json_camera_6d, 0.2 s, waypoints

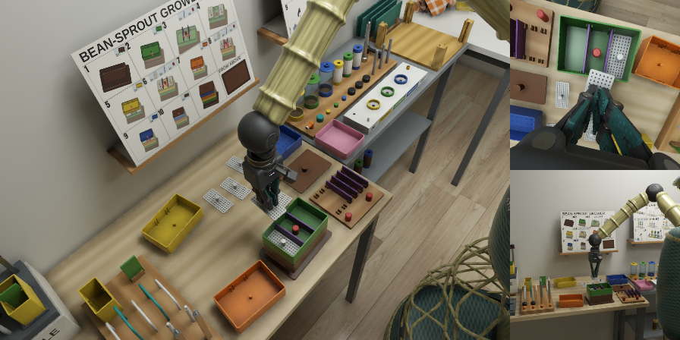R 30 70 989, 10 65 76, -74 55 -37, 6. Base. Camera 1767, -8 -63 -77
{"arm": {"position": [0.030, 0.070, 0.989], "rotation": [0.662, 0.525, -0.535, -0.743, 0.554, -0.375], "gripper": 0.006}, "base": [0.000, 0.000, 0.000]}

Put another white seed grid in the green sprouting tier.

{"arm": {"position": [0.082, 0.070, 0.982], "rotation": [0.708, 0.466, -0.531, -0.694, 0.596, -0.403], "gripper": 0.000}, "base": [0.000, 0.000, 0.000]}
